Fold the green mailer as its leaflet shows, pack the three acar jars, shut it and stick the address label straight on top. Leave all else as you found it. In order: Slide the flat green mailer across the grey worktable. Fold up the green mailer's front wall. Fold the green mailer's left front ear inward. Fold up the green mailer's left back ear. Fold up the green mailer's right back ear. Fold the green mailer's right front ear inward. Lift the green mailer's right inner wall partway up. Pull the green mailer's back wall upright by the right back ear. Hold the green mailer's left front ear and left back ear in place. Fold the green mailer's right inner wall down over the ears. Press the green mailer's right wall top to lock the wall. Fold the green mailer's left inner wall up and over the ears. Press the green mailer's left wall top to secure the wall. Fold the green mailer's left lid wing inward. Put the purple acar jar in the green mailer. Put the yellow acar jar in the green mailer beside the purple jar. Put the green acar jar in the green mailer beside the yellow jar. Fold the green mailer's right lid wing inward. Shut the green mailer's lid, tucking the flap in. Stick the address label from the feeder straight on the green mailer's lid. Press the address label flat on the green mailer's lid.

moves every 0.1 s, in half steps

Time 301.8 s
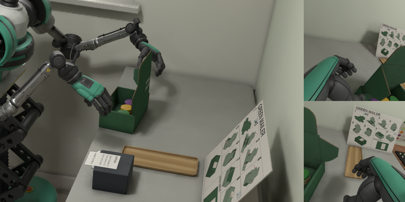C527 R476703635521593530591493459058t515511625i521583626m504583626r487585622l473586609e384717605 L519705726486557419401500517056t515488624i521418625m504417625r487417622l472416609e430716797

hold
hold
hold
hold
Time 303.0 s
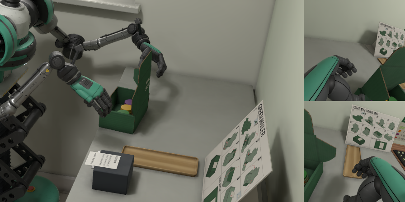C527 R477703634521592533591494459058t515511625i521583626m504583626r487585622l473586609e384717607 L517704725486558420402500518056t515488624i521418625m504418625r487417622l472416609e430716798

R584502497533488492500 L407480521510502498500t500495500i500503500m500502500r500501500
R584502497533488492500 L415482517508502499500t500498500i500501500r500501500l500501500
R585502496533488492500 L431484510508502499500t500496500i500502500m500502500r500501500
R586504497535488490500 L445488503510502498500t499500500i500501500m500501500r500502500l500502500
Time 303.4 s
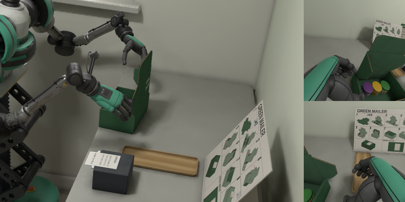C527 R495703634521580555594498466058t515511625i521583626m504583626r487585622l473586609e395719611 L500700729486563424402501518051t515486625i521420625m504420626r487418622l472417609e420716807

R586504497535488490500 L455490494513504498500t500496500i500503500m500501500r500502500
R584504497533488492500 L460490482518504497500t500499500i500502500m500503500r500502500l500504500
R579502496532490493500 L465492467522504495500t500496500i500502500m500502500r500503500
R569502498526492494500 L469494456528504495500t501489498i500506499m500504499r500505500l500505500
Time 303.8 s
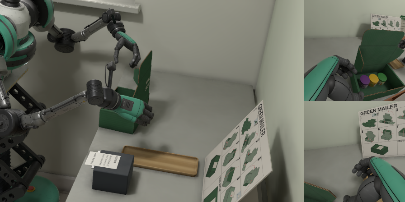C527 R511703633519564575597500475058t515511625i521583626m504583626r487585622l473586609e407717617 L491699726487572432402501520046t515483625i521422625m504422625r488421622l472421609e420714810

R541502501517496496500 L473494448532504493500t500497500i500504500m500504500
L477494441536504491500t500493499i500504500m500504500r500506500l500505500
L476494438536506491500t499502501i500500501m500501501r500502500
R500498500 L476494435536506491500t500498500i500504500m500505500r500505500l501505500
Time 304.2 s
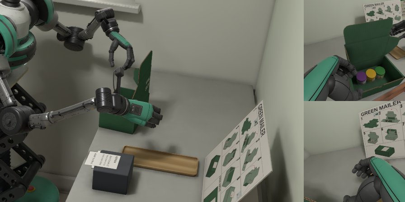C527 R517703634519557580597501477058t515511625i521583626m504583626r487585622l473586609e411716619 L486699715490587452403501523034t515476624i521427625m504426625r488427622l472426609e433709804

L478496437536506491500i500504500m500505500r500504500
L479498438536504491500t500495499m500502499r500505500l500504500
L483500443532504493500t501485497i500507499m500503499
R498500499 L487504450526504494500t500498500i500504500m500505500r500503500l500503500
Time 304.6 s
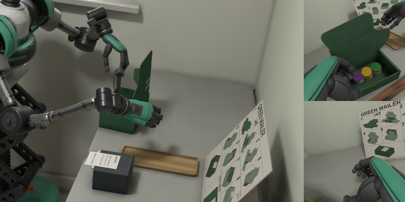C527 R517703634519558580597500476058t515511625i521583626m504583626r487585622l473586609e411716619 L482699704494597476404501527023t515470623i521433625m504431625r488432622l472431609e447703790

L496510458524504494500t500501501i500503500m500504500
L504516464521504494500i500499500m500501500r500503500l500502500
L517526470517502496500t500494499i500503499m500501499r500502500
L531536476513502498500t500500501i500501500m500502500r500502500l500502500
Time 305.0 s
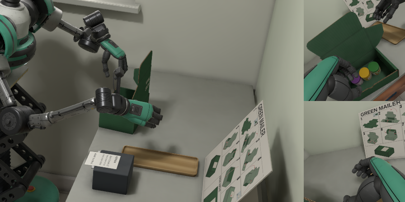C527 R517703633519558580597500476058t515511625i521583626m504583626r487585622l473586609e411716619 L483702696498600491404501529019t515469624i521435625m504434625r488436622l472433609e453699781

L548552480510502498500t500498499m500501500
L562564482508502496500t501491497i500504499m500503499r500502500l500502500
L563570485507500498500t500499501i500502501m500503501
L556566487505500497500t500497500i500501500m500501500r500503500l500503500
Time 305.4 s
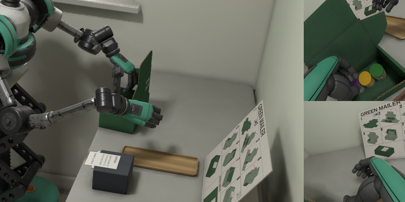C527 R517703634519558579597500476058t515511625i521583626m504583626r487585622l473586609e411716619 L494715693499600499405500530010t516463623i521439625m504438624r488438622l472435609e453700778

L543560489t499505502i500499501m500500501l500502500
L532554493501500498500t500501500i500502500m500501500r500503500l500503500
L518542497t501491497i500506498m500503499
L506528500t500499500i500502500m500502500
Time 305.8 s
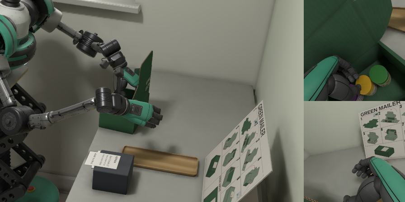C527 R517703634519558579597500476058t515511625i521583626m504583626r487585622l473586609e411716619 L502726691500600501405500530009t516464623i521441625m504439625r488441622l472439609e452703776

L500520500t500498500i500501500
L500518500t501490496i500506498m500503499
Lt501484494i499508497m500504498
Lm500503499
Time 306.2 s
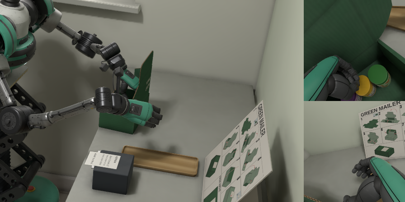C527 R517703634519558579597500476058t515511625i521583626m504583626r487585622l473586609e411716619 L502728691501600500405501530000t516455621i521445623m504443623r488441622l472439609e451704776

Lt501493497
hold
R502498504 Lt501495498i500504499
R504498514 Lt501496499i500503500
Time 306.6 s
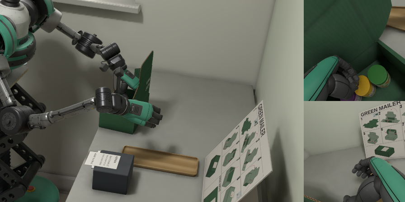C527 R517703634519558579597500476058t515511625i521583626m504583626r487585622l473586609e411716619 L502728691501600500405501530000t515455620i520446623m504444623r488441622l472439609e451704777

R508500528 Lm500500501
R511500543 Lt501500500i500501500m500499501
R509500552 Lt500509503i501495502m500497502
R495500546 Lt500509503i501494502
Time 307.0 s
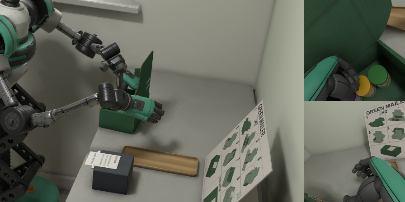C527 R518703643519558580597500476058t515511625i521583626m504583626r487585622l473586609e412717621 L502728691501600499405501530000t515458622i521446624m504444624r488441622l472439609e451704777

R480500533 Li501493503m500496502
R458500522 Lt500508503
R444504520r500498500l499499500 L499514502t499508503i501493503m499496503
R443506527t500504500i500498500m500498500 Lt499508502
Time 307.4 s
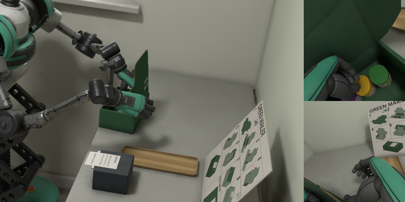C527 R509704648520558579597500476056t515513625i521583626m504583626r487584622l473586609e405721622 L502727691501600499405501530004t515462624i521443625m504443625r488441622l472439609e451704777

R451506537501500498500t500501500m500497500r500498500l500497500 Lt499508502i500493502
R463506547t500502500i500498500r500498500 Lm500496501
R475504552i500498500m500497500r500497500l500497500 Lt499506501
R486502554t501500500m500499500r500496500l500497500 Lm500496501
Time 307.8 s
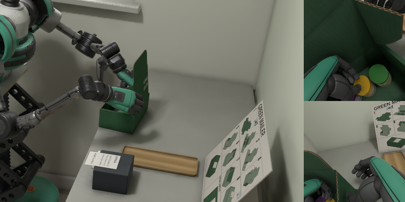C527 R502704658520557580597499476046t514519624i521581626m504580626r487581622l473582609e398726624 L502727691501600499405501530010t515466625i521440626m504442626r488441622l472439609e451704777

R494502553t501505499i500495499m500497499r500493500l500494500
R504502551t502516497i500490499m500495499 Li500497501
R512500544t502518497i499489499m500494499r500496500l500496500 Lt500502501
R516498537t503523494i499487498m501492499r500498500l500497500
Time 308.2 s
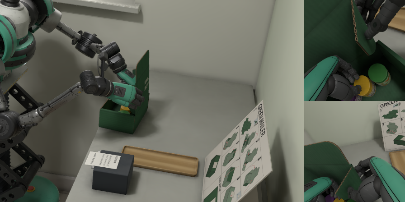C527 R502704667520557579597499476026t515533622i521573625m504575625r487575622l473576609e399727628 L502727691501600499405501530011t515467625i521440626m504441626r488441622l472439609e451704777

R518496531t503520493i500487497m501492498r501495499 Li500498500
R518498525t503518493i500484496m500489498r501492498l500498500 Lt500501500
R519496518t502512496i500484496m500489498r501492498l500493500 Lm500498500
R517498514m500491499r500494499l500493500 Lt500501500i500499500
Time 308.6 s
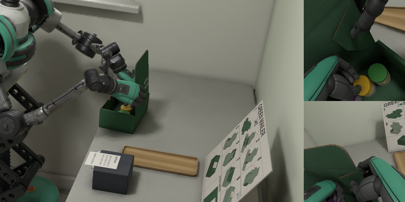C527 R506704670520557579597500476003t515546618i521563623m504566623r488568620l473571609e403727630 L502727691501600500405501530011t515467625i521439626m504441626r488441622l472439609e451704776

R516496516t502508498i500488498m500492499r500495499l500493500 Li501500500
R511498518t503510496i500489497l500495500 Lt501500500m501499500
Rt503512495i500488497m500493498r500496500l500496500 Li500501499
R501500511t504514494i500488496m501492497l500498500 Lt503500501i500501500
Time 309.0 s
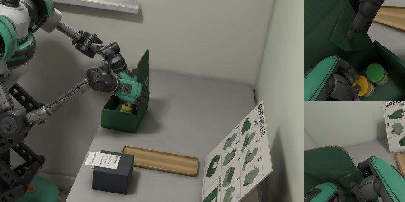C527 R507704672520557579597499476003t514545619i521561624m504564624r488566621l473566609e404726631 L502727691501600500405501530009t513465624i521440625m505441625r488441622l472439609e451704777

R499500510r500496499
Ri499488496r500495499 Lt503501501i500501500
Rm500492497 Lm499500501
Rt505515494l501498499
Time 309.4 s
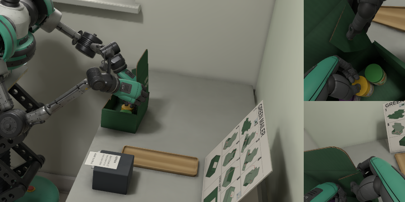C527 R507703672520557579597499476003t514545620i521561624m504563624r487565621l472566609e404726631 L502727691501600500405501530007t515464624i521442625m504441625r488441622l472439609e451704776

Lt502502501
R502500507 Lm500499500
Rt505516493i500487496m500491497r500494498l500499500
hold
hold
Lt503503500
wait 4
R499502507 Lt503503502
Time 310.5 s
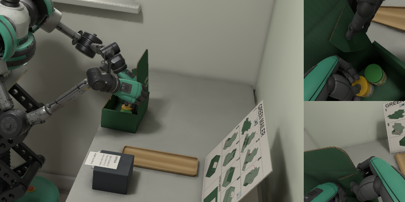C527 R507703672520557579597499476002t514545620i521561625m503563625r487565621l472566609e404726631 L502727691501600500405501530008t515465624i521442625m504442625r488441622l472439609e451704777

R499502504t505512495i499490496m501493497r501496499
R497502503t502504499i500497499m500497499r500499500 Lm500499501
R497502500t500499500i500501500m500501500r500501500l500501500
R496502499t500499500i500501500l500502500
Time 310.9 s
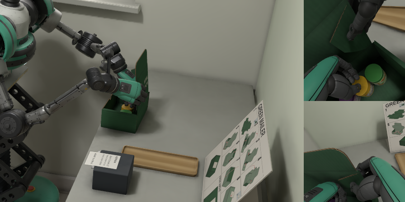C527 R507703672520557580597499476005t513543621i521562625m504564625r487567622l472566609e404726631 L502727691501600500405501530007t515464625i521442625m504442625r488441622l472439609e451704776

R497504495t500501500l500501500 Lt502504501
R493504489t500500499
R490506487t500498500i500501500m500501500r500501499l500502500
R487506478t501486501i500508500m500507499r500506499l500508500 Lt501505501
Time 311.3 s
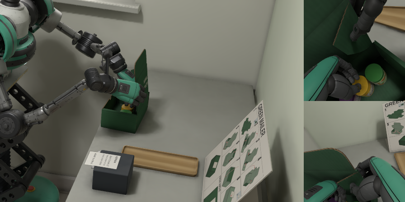C527 R505704671520557580597499476011t513541621i521565625m504568626r487570622l472568609e402727630 L502727691501600500405501530007t516464624i521442625m504442625r488441622l472439609e451704776

R485506474t502488502i500503500m500502499r500502499l500503500e484504494
R484506466t502482502i500507499m500506499r500505500l500506500e485504493
R487504460t502484502i500505500l500503500 Lt500505501
R489504448t501486501i500510499m500508499r501508500l500508500
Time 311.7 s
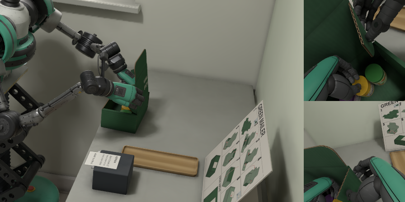C527 R502704665520557580597499476041t515521624i521575625m504577625r487577621l472575609e399727628 L502727691501600500405501530007t516464624i521442625m504442625r488441622l472439609e451704777

R492502438t500496501m500505500r501504500l500505500
R494502432t499495500i499509499m500507500r500507500l500509500
R496500436i500502500m500502500r500504500l500504500
R498500459i500499501m500499500r500501500l500503500
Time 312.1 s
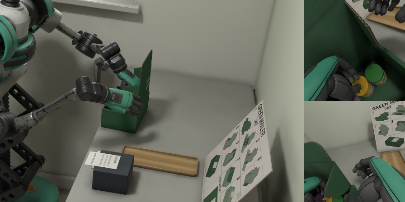C527 R500705652520557580597499476057t515513624i521585624m504584625r488584621l472584609e396726623 L502727691501600500405501530007t516464624i521442625m504442625r488441622l472439609e451704776

Lt500505501
R503502497t500499500 Lm500498501
Rr500499500 Lt499505502
Li499500501
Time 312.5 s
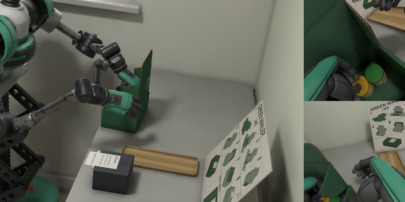C527 R500704650520557580597500476056t515511624i521582625m504582625r488583622l472585609e396726622 L502727691501600500405501530007t516464624i521442625m504442625r488441622l472439609e451704776

Re492486472 Lm499497501
Re483470443
Re476458430
Re479454432 Li501499499m500499500
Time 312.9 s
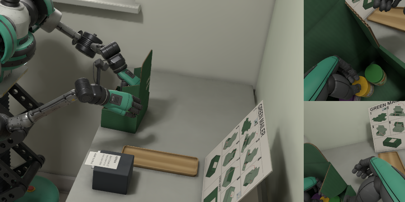C527 R500705650520557579597500476056t515511624i521582625m504582625r488583622l472585609e393721613 L502727691501600500405501530008t515464625i520442626m503440626r488441622l472439609e451704776

Re482450435
Re484446439 Lt499506501
Re487442444 Lm501500500
Re489444451
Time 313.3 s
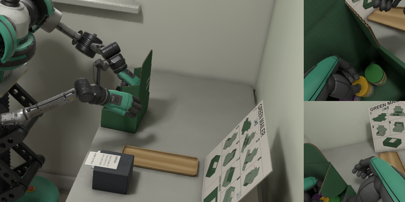C527 R500705650520557580597500476056t515511624i521582625m504582625r488583622l472585609e389710601 L502727691501600500405501530009t515465625i521441625m504440625r488441622l472439609e451704776

Lm500501500
Lt499506501m500501500
R503500500 Lm500501500
hold
Lt499506501
R500504500500504500500t500499500i500501500m500502500r500501500l500501500 L496512502m500501500
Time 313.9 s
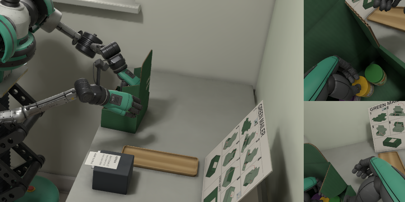C527 R500705650520557580597500476056t515511624i521582625m504582625r488583622l472585609e389706597 L502727691501600500405501530008t515465624i521441625m504441625r488441622l472439609e451704776

R496512505508512496500 L492498504
R489520509516522490500t500497500i500502500m500503500r500502500l500502500e455518504 L486482504
R484524513519526487500r500502500 L483470504
R480522514520526486500t500497500i500503500m500502500r500503500l501503500 L482462503t501500499i500497500m500497500r500497500l500497500
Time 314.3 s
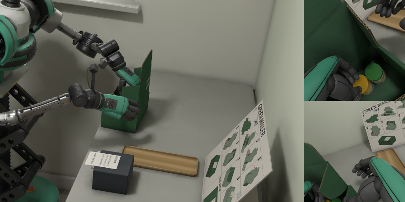C527 R499708652533549581593497464061t515509624i521584625m504585625r488585622l472587609e381709598 L500724691500600500405500530013t514470625i521441625m504442625r488441622l472439609e451703777

R480522514522524487500i500502500l501501500 L474460506t501498499e506486505
R483522514522526487500t500498500i500503500m500502500r500503500l500502500 L466456506t501499499i500497500m500496500r500496500l500496500e506484505
R484522516522526487500 L470450501498500499500t500502500i500496501m500496500r500496500l500496500
R484524516522526487500t500497500i500502500m500503500r500502500l500503499 L480444496t500503500m500496500r500496500l500496500
